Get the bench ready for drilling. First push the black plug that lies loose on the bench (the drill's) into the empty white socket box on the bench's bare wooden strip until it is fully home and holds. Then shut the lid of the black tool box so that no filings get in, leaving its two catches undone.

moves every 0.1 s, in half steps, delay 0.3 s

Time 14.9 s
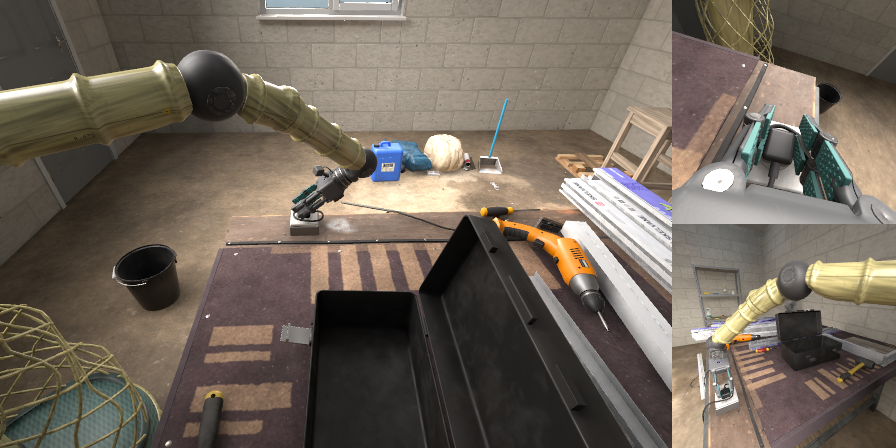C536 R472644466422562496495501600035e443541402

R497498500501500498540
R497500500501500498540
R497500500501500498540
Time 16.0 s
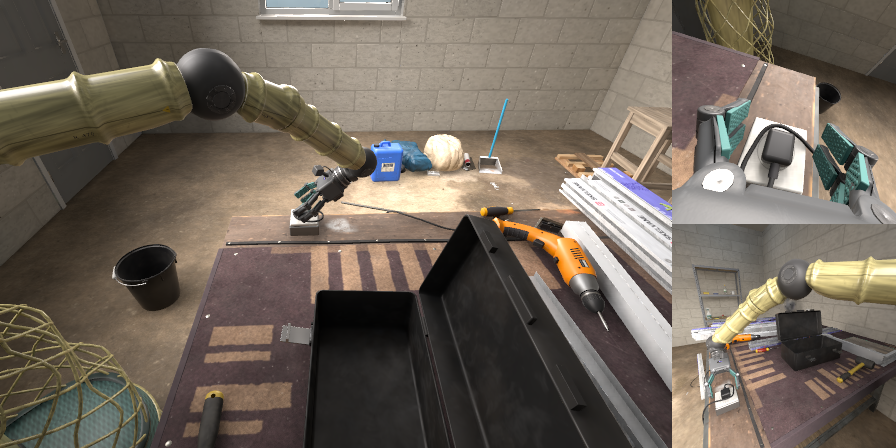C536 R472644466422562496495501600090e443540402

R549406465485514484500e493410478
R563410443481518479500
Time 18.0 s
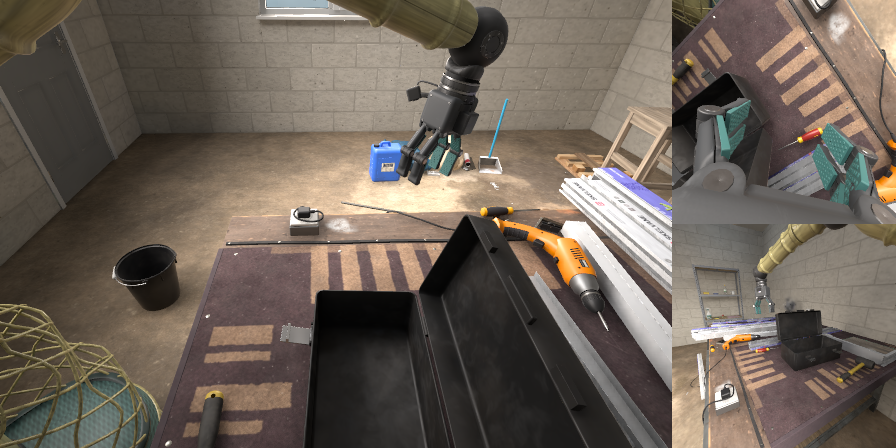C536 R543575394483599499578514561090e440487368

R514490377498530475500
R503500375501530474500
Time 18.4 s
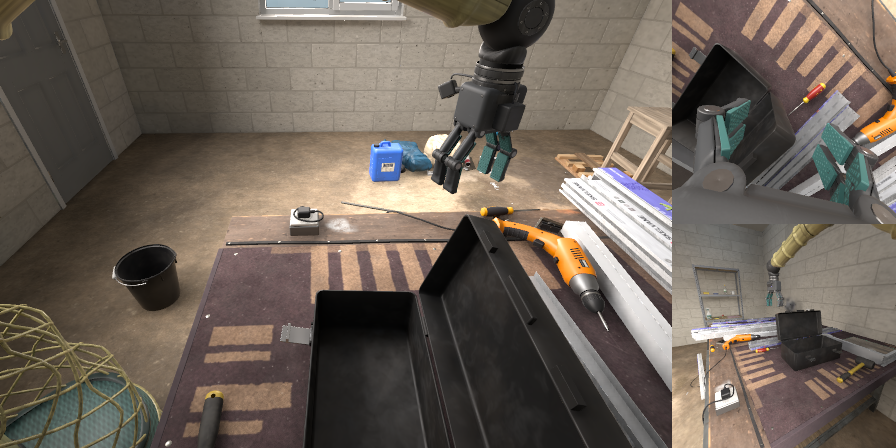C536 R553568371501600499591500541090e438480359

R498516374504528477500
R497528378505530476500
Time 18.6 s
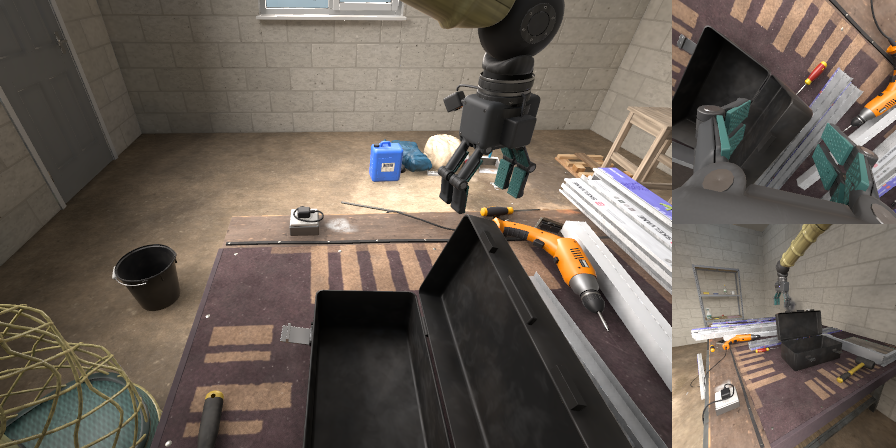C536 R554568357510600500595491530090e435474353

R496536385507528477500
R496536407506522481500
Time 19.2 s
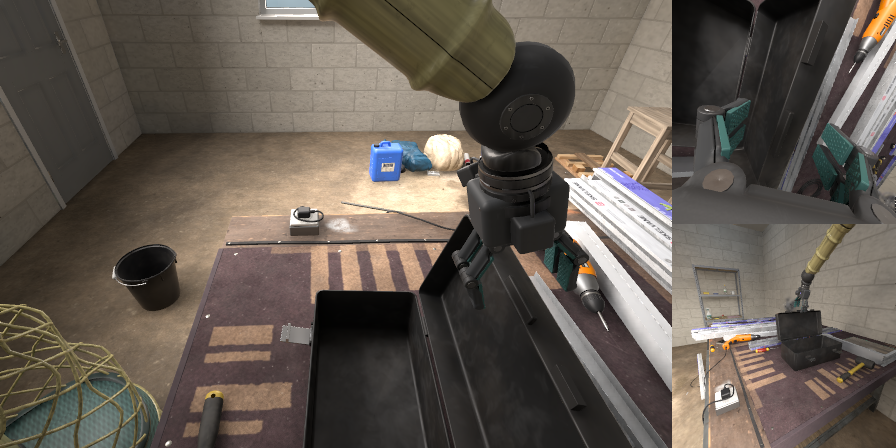C536 R553577320533594501594467500090e429465334

R495496503
hold
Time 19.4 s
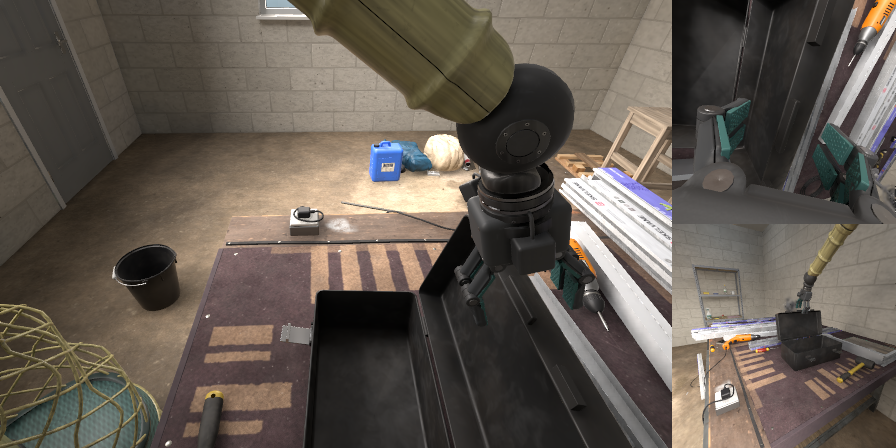C536 R554579318535594501594465498090e429465331

hold
R497498503
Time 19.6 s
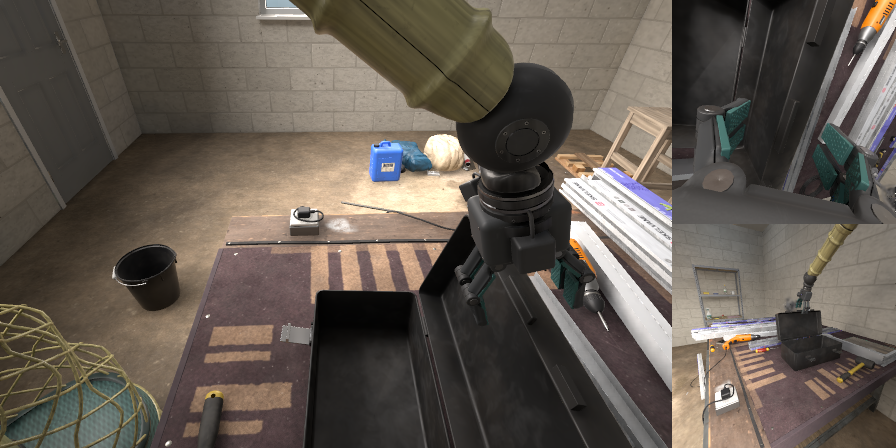C536 R554578318535594500594465498090e429464332

hold
R500500500
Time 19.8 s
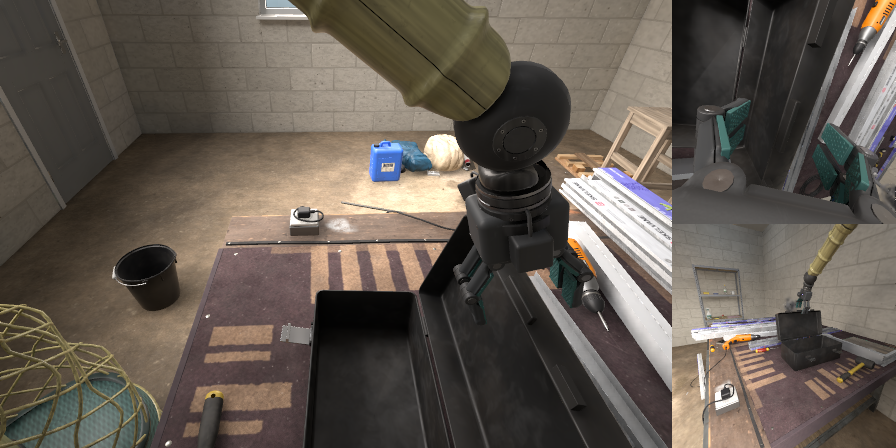C536 R553578318535594500594465498090e429464332

hold
hold
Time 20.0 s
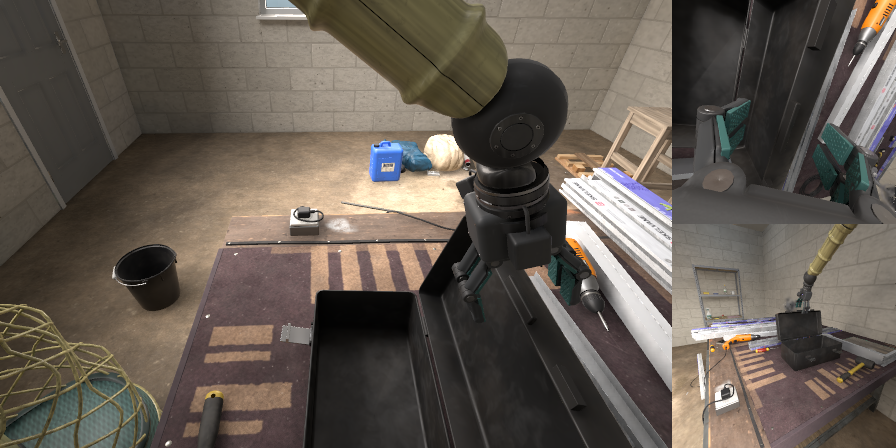C536 R553578319535594500594465498090e429464332

hold
R513524509
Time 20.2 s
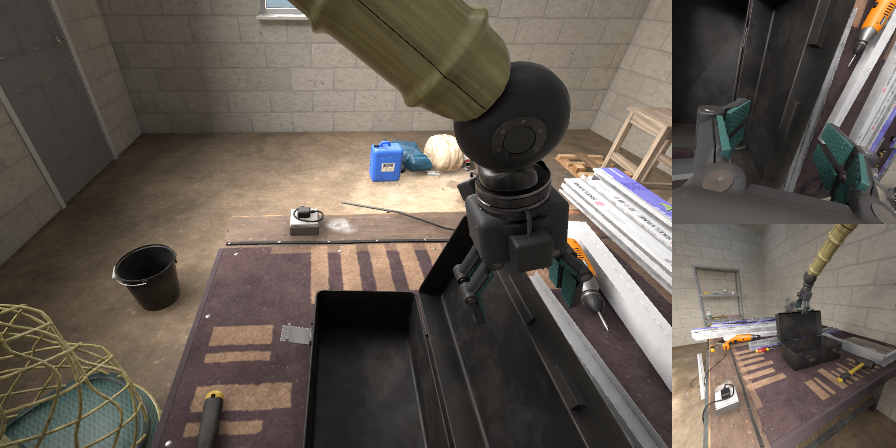C536 R554578318535594500594465498090e429465332

R531552513499500502500
R537572509e546556511
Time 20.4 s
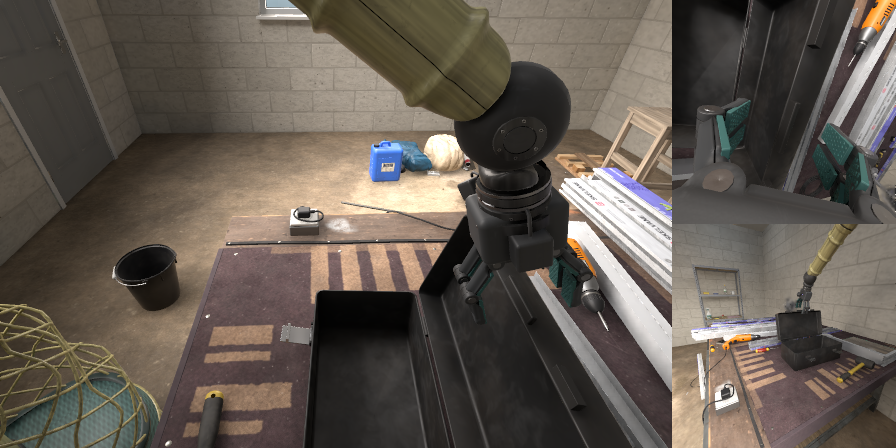C536 R553578318535594500594465498090e429465332

R527570502e534546506
R483536501e504506498
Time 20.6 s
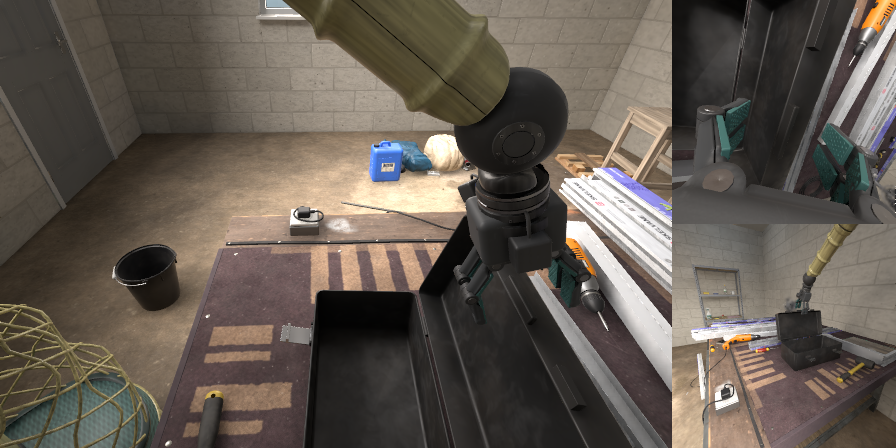C536 R555581320535594500594465498090e431466332

R439496503e471462496
R407468507e449436495
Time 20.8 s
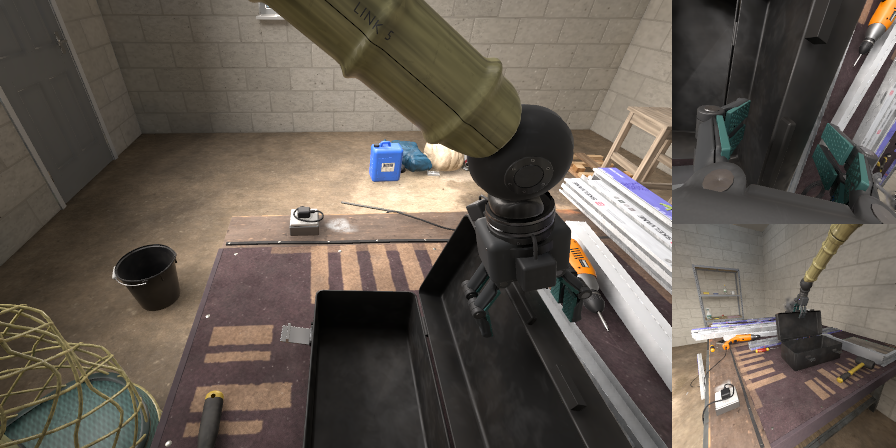C536 R560590320533594499594467498090e436472334

R387462511e441434494
R383470512e447446488
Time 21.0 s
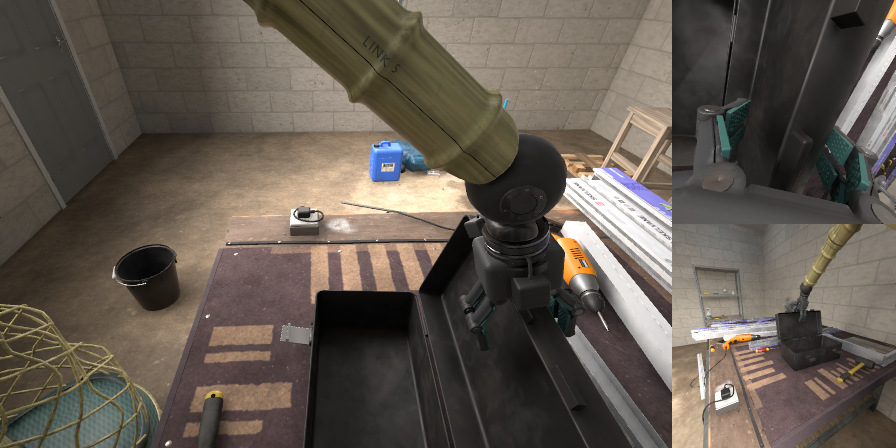C536 R556593319534594500594466498091e434470334

R388480514500500500500e460462482
R400494511499500492500e468470470
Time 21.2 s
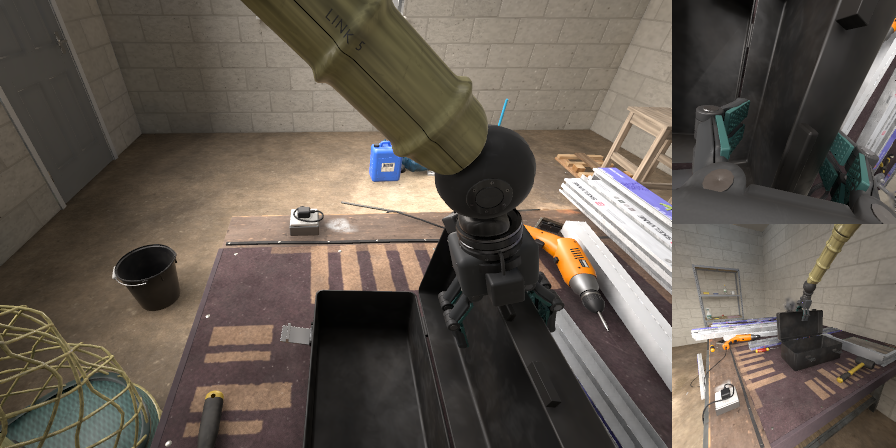C536 R549591319535594500594465498091e430466334

R413508506500500484500
R422522501500500482500
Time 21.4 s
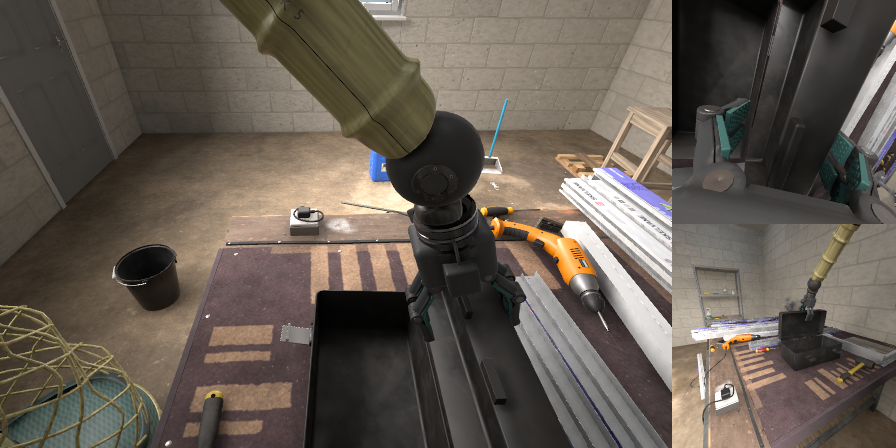C536 R537588320535594500594465498090e422457335

R431534493500500479500
R443548490500500479500
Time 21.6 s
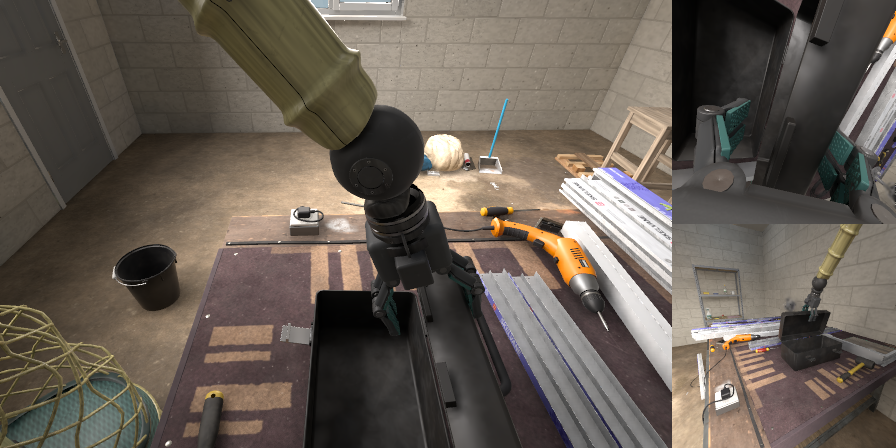C536 R526587321540592499592460498090e415451335

R450560488501500480500
R450558494500500479500
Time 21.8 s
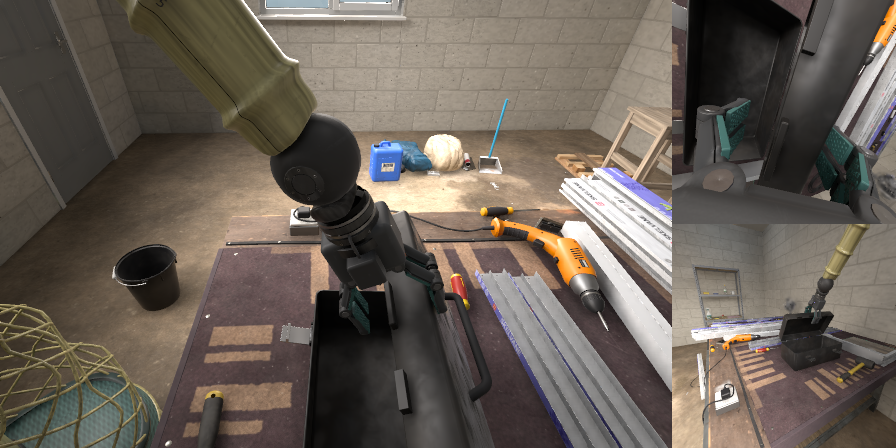C536 R516588323547588499588453499090e411448330

R444550504498500477500
R445552508500500476500e531536437
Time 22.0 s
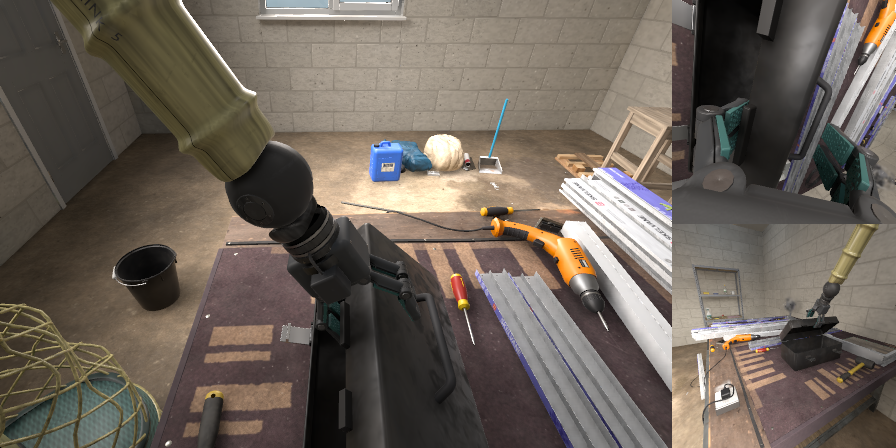C536 R511594321555584499584445498090e410447324

R451554508500500476500e544548446
R462552504500500482500e551548478
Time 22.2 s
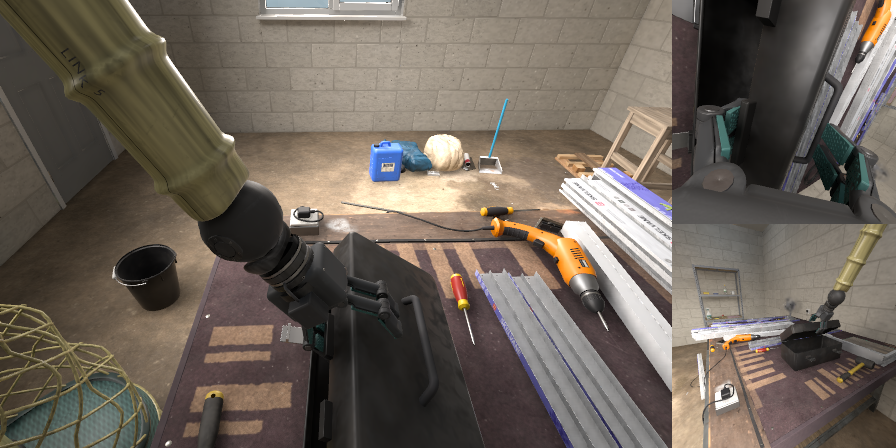C536 R506601320561579499579439498090e411449318

R477544502499500486500e549542505
R493528499499500492500e530526508
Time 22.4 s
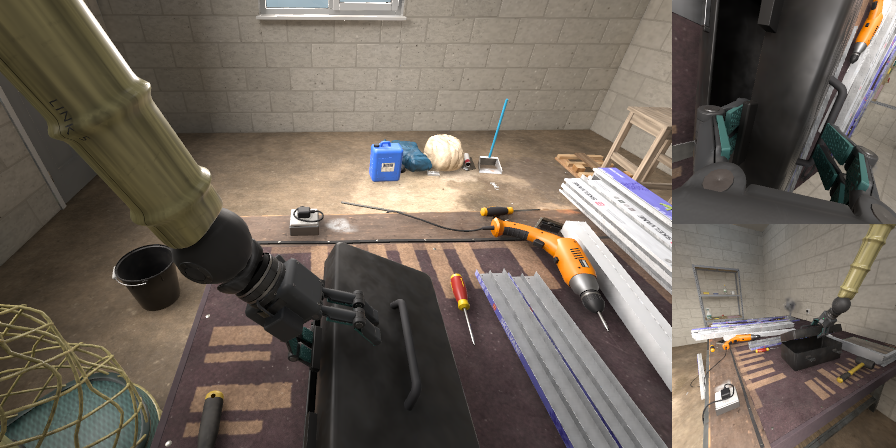C536 R499609321570572499572430498090e416455311

R500512497e510510504
hold
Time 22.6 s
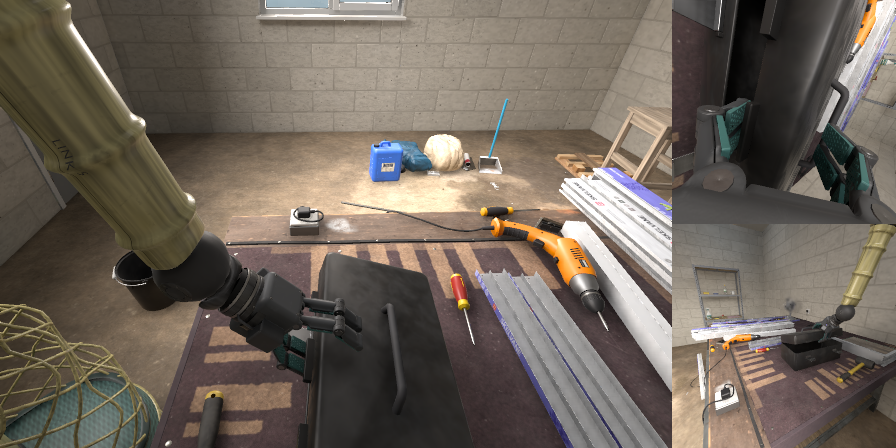C536 R496613322574567498567426499091e421459311

hold
R493502499501498496500e507506504
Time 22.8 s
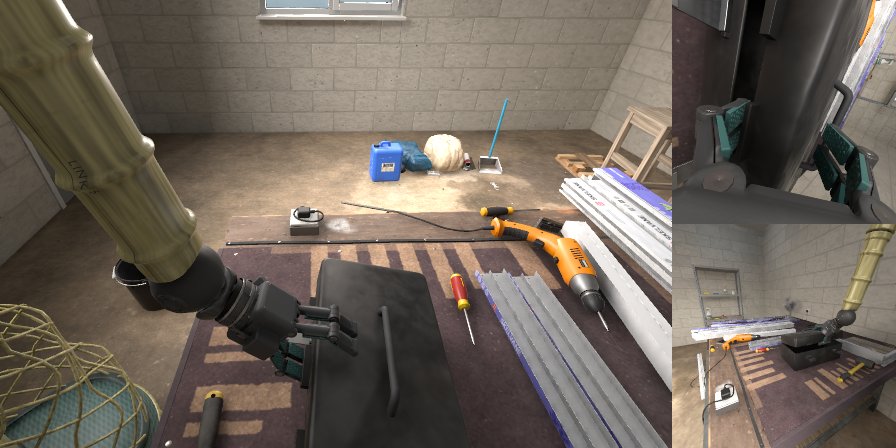C536 R496615321575567498567425499091e423461311

R486514498499498492500e518516507
R484522497499500492500e524522513
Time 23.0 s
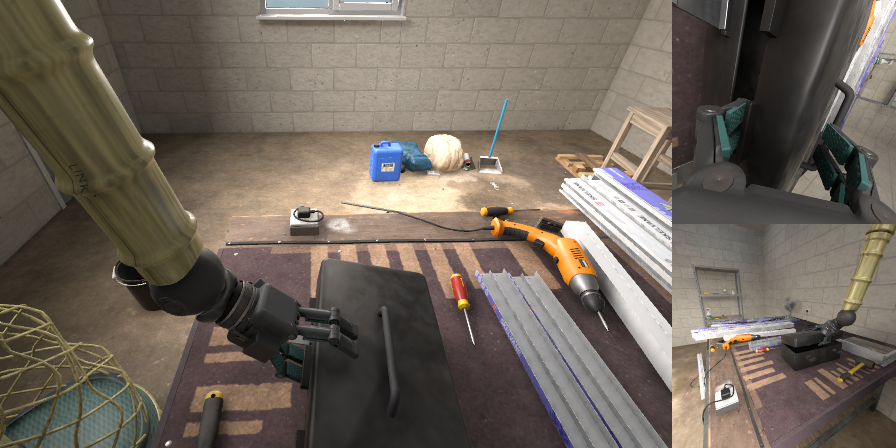C536 R496615321575566498566425499090e423461311

R487520499499500492500e525522517
R490516502e522520508
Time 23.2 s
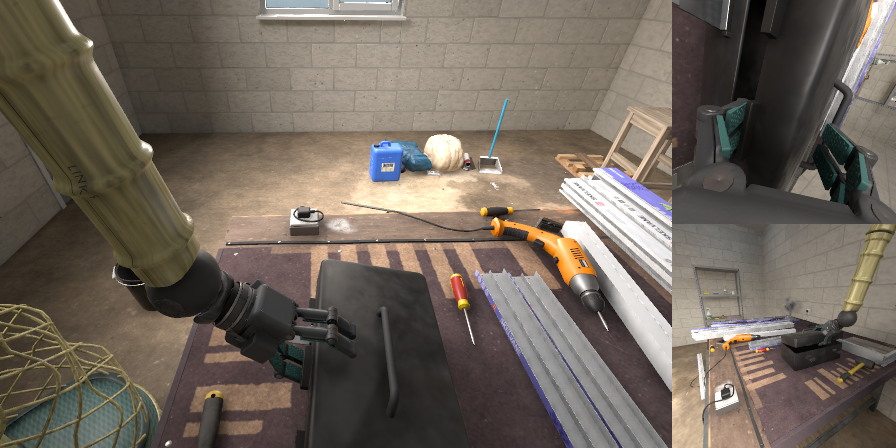C536 R494616321576565499565424499090e423461312

R493512502500500494500e518518500
R496510499e513514498
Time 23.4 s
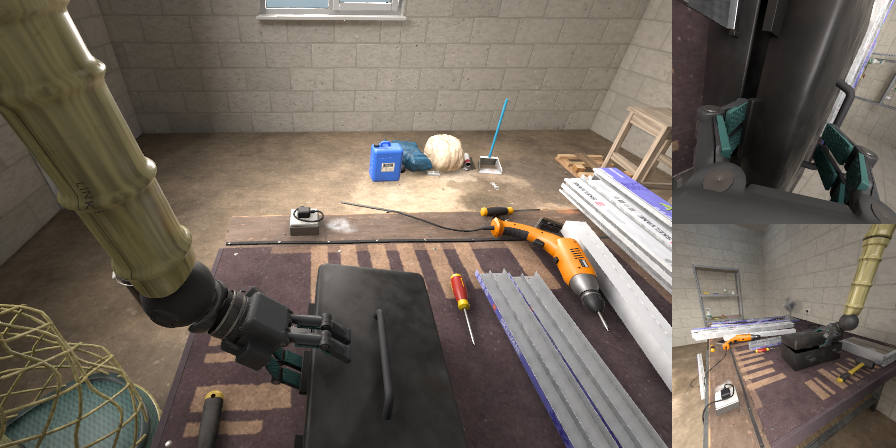C536 R493619321578562499562422499090e426464313

R498508499
R499504502498500499500
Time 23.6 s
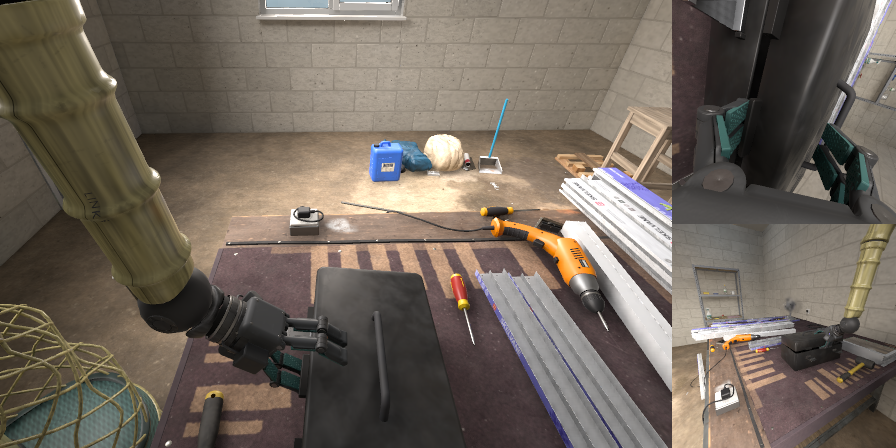C536 R492620321579561499561421499091e429466314

R499502502500498497500
R499504502
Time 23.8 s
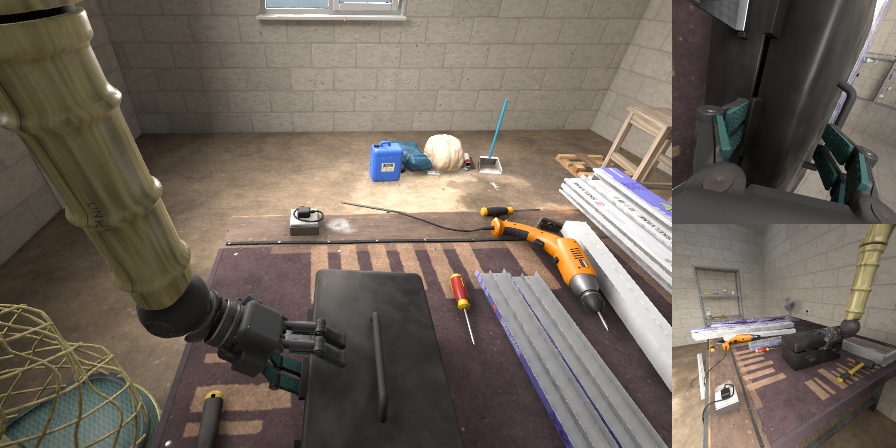C536 R492622321580560499560420499091e430468313

R500504500
R500504500
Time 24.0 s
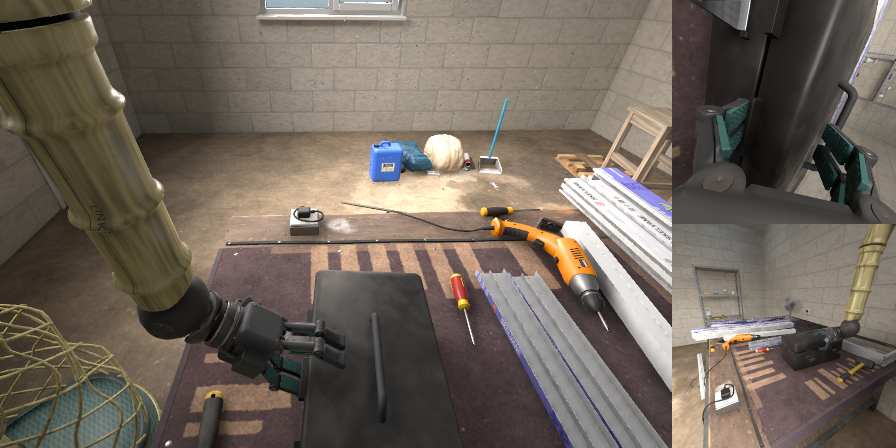C536 R492622321581559499559419499090e431469314

R500504500
hold
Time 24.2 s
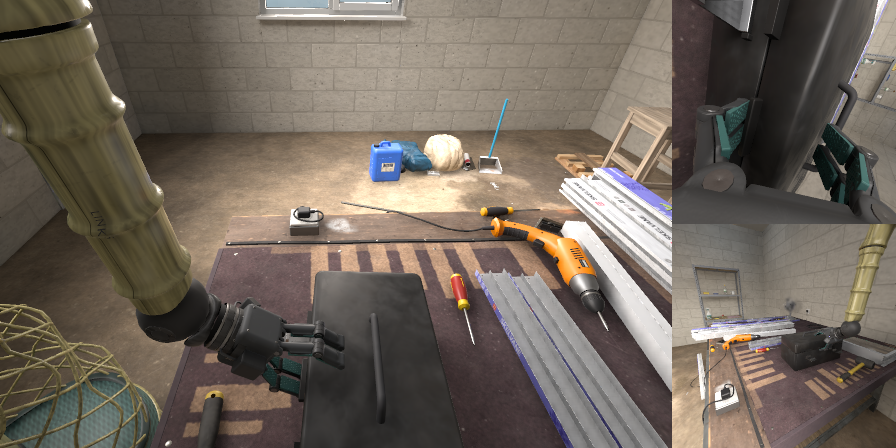C536 R492623321581559500559419499091e432470313

hold
hold
